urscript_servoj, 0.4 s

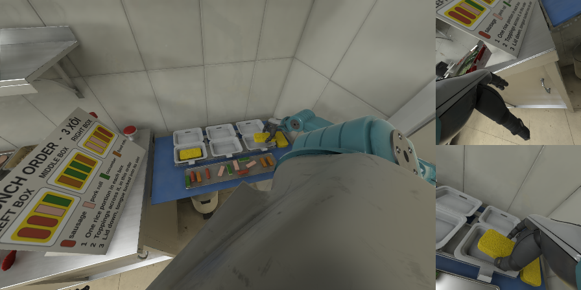R joints -49 43 45 105 52 -43 36, 256 -605 93, 18 18 -97, 69 -73 -1, 30, tips 15 14 124, 15 75 125, 6 44 63. L joints -29 21 -8 135 -1 -65 23, 280 237 41, 0 0 -100, -100 0 0, 96, tips 15 12 123, 21 -106 124, 4 -106 125. Torso joints 424. Base. Head -48 49. Camera 86 -58 627, 44 -48 -76, -74 -67 0
servoj([-0.8633, 0.7558, 0.7862, 1.8280, 0.9092, -0.7588, 0.6363]) # right
rq_move(175) # right
set_thumb([0.015, 0.014, 0.124]) # right
set_index([0.015, 0.075, 0.125]) # right
set_middle([0.006, 0.044, 0.063]) # right
servoj([-0.5066, 0.3679, -0.1468, 2.3598, -0.0099, -1.1301, 0.3991]) # left
rq_move(0) # left
set_thumb([0.015, 0.012, 0.123]) # left
set_index([0.021, -0.106, 0.124]) # left
set_middle([0.004, -0.106, 0.125]) # left
set_torso([0.424])
set_base([0.000, 0.000, 0.0000])
set_head([-0.8330, 0.8621])

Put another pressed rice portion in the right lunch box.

servoj([-0.7504, 0.8511, 0.6166, 1.6162, 1.1584, -0.6212, 0.2710]) # right
rq_move(215) # right
set_thumb([0.016, 0.020, 0.124]) # right
set_index([0.016, 0.067, 0.124]) # right
servoj([-0.5073, 0.3677, -0.1470, 2.3554, -0.0105, -1.1251, 0.3993]) # left
set_torso([0.425])
set_base([0.000, 0.000, -0.0003])
